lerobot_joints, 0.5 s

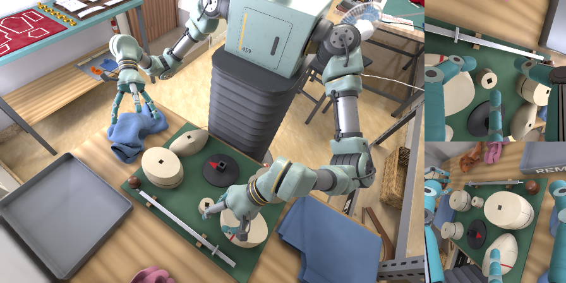R joints 19 30 9 123 -141 104 -67, 496 -217 231, 55 66 -50, -15 -51 -84, 142, tips 0 -82 147, 71 41 147, -71 41 147. L joints 51 37 -40 100 -149 101 -31, 592 180 173, 38 -37 -85, 63 -56 53, 58, tips 0 37 146, 32 -18 146, -32 -18 146. Torso joints 375. Base. Camera 758 234 767, -50 -29 -82, -57 82 6
{"right_j1.pos": 18.6, "right_j2.pos": 30.3, "right_j3.pos": 8.8, "right_j4.pos": 123.1, "right_j5.pos": -141.1, "right_j6.pos": 104.4, "right_j7.pos": -66.9, "right_grip.pos": 100, "right_thumb_x.pos": 0.0, "right_thumb_y.pos": -81.8, "right_thumb_z.pos": 146.7, "right_index_x.pos": 70.7, "right_index_y.pos": 40.8, "right_index_z.pos": 146.7, "right_middle_x.pos": -70.7, "right_middle_y.pos": 40.8, "right_middle_z.pos": 146.7, "left_j1.pos": 51.2, "left_j2.pos": 37.1, "left_j3.pos": -39.8, "left_j4.pos": 99.8, "left_j5.pos": -148.9, "left_j6.pos": 100.6, "left_j7.pos": -30.5, "left_grip.pos": 41, "left_thumb_x.pos": 0.0, "left_thumb_y.pos": 36.6, "left_thumb_z.pos": 146.4, "left_index_x.pos": 32.2, "left_index_y.pos": -18.4, "left_index_z.pos": 146.4, "left_middle_x.pos": -32.2, "left_middle_y.pos": -18.4, "left_middle_z.pos": 146.4, "t1.pos": 374.6, "forward.pos": 0.0, "left.pos": 0.0, "turn_left.pos": 0.0}

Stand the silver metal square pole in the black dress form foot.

{"right_j1.pos": 21.9, "right_j2.pos": 28.8, "right_j3.pos": 2.6, "right_j4.pos": 120.4, "right_j5.pos": -149.4, "right_j6.pos": 107.9, "right_j7.pos": -53.3, "right_grip.pos": 100, "right_thumb_x.pos": 0.0, "right_thumb_y.pos": -81.8, "right_thumb_z.pos": 146.7, "right_index_x.pos": 70.7, "right_index_y.pos": 40.8, "right_index_z.pos": 146.8, "right_middle_x.pos": -70.7, "right_middle_y.pos": 40.8, "right_middle_z.pos": 146.8, "left_j1.pos": 61.7, "left_j2.pos": 30.2, "left_j3.pos": -59.6, "left_j4.pos": 91.7, "left_j5.pos": -155.3, "left_j6.pos": 102.4, "left_j7.pos": 0.6, "left_grip.pos": 41, "left_thumb_x.pos": 0.0, "left_thumb_y.pos": 36.8, "left_thumb_z.pos": 146.5, "left_index_x.pos": 32.5, "left_index_y.pos": -18.8, "left_index_z.pos": 146.1, "left_middle_x.pos": -32.5, "left_middle_y.pos": -18.9, "left_middle_z.pos": 146.1, "t1.pos": 374.3, "forward.pos": 0.0, "left.pos": 0.0, "turn_left.pos": 0.0}
